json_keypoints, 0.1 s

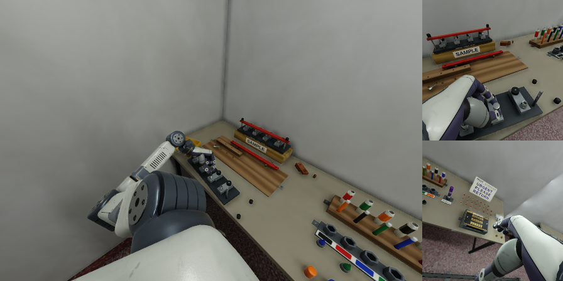R 337 -498 433, 0 0 -100, 100 0 0, 96, tips 15 -12 123, 21 106 124, 4 106 125, -13 107 122, -28 104 102. L 267 511 91, 12 -52 -85, -98 -22 0, 3, tips 16 -34 125, 16 -59 125, 6 -45 63, -11 -43 56, -22 -42 51. Base. Head 67 36. Camera 85 80 609, 32 74 -59, 92 -40 0
{"right": {"points": [337.3, -498.0, 553.5, 279.4, -497.9, 433.5, 395.4, -497.9, 433.5], "thumb": [14.9, -12.0, 123.1], "index": [21.1, 105.6, 124.2], "middle": [3.9, 106.3, 125.3], "ring": [-12.6, 106.7, 121.6], "little": [-28.1, 104.4, 102.2]}, "left": {"points": [252.8, 572.9, 192.9, 255.6, 508.2, 91.2, 278.3, 513.3, 91.3], "thumb": [15.6, -33.9, 124.7], "index": [15.8, -58.9, 125.4], "middle": [6.2, -45.4, 62.8], "ring": [-10.5, -43.2, 56.4], "little": [-22.0, -41.8, 50.8]}, "base": [0.0, 0.0, 0.000], "head": [1.164, 0.630]}

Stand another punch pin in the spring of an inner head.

{"right": {"points": [337.0, -498.1, 553.4, 279.1, -498.1, 433.4, 395.1, -498.0, 433.4]}, "left": {"points": [252.9, 572.9, 186.9, 257.2, 508.5, 85.3, 276.8, 513.0, 85.3], "thumb": [16.5, -42.8, 122.4], "index": [17.0, -50.7, 123.2], "middle": [6.2, -45.5, 62.7], "ring": [-10.7, -43.3, 56.5], "little": [-21.6, -41.8, 50.8]}, "base": [0.1, 0.0, 0.000], "head": [1.163, 0.630]}
